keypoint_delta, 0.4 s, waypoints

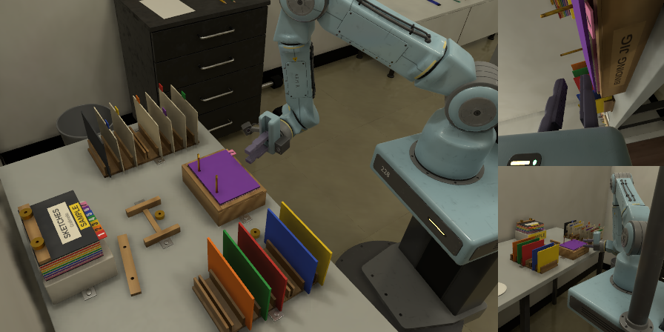R 35 672 770, -66 13 -74, 10 99 8, 19. Base. Camera 1507, 3 67 74, 100 -5 0

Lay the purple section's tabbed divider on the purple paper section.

R464456531547517468535515482 B500500500
